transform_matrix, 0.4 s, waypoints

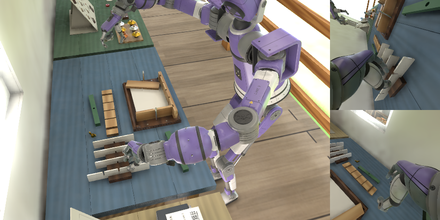R 543 -322 252, -3 15 -99, 98 17 0, 41, tips 15 9 117, 15 85 118, 6 44 74, -10 40 66. L 645 219 50, 54 -9 -83, 16 99 0, 22, tips 15 -28 124, 24 -66 125, 6 -65 126, -9 -41 66. Base. Camera 749 875 946, -26 -68 -69, -93 37 0
right matrix: -0.170 0.985 -0.030 0.543 0.973 0.173 0.151 -0.322 0.153 -0.004 -0.988 0.252; gripper: 0.041; thumb: 0.015 0.009 0.117; index: 0.015 0.085 0.118; middle: 0.006 0.044 0.074; ring: -0.010 0.040 0.066
left matrix: -0.824 0.158 0.545 0.645 0.130 0.987 -0.090 0.219 -0.552 -0.004 -0.834 0.050; gripper: 0.022; thumb: 0.015 -0.028 0.124; index: 0.024 -0.066 0.125; middle: 0.006 -0.065 0.126; ring: -0.009 -0.041 0.066
base: 0.000 0.000 0.000

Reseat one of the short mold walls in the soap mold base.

right matrix: -0.175 0.984 -0.029 0.542 0.973 0.178 0.149 -0.322 0.152 -0.002 -0.988 0.252; thumb: 0.014 0.009 0.116; index: 0.015 0.084 0.118; ring: -0.010 0.040 0.065
left matrix: -0.824 0.158 0.544 0.645 0.129 0.987 -0.091 0.219 -0.551 -0.005 -0.834 0.056; index: 0.024 -0.065 0.125; middle: 0.006 -0.065 0.125
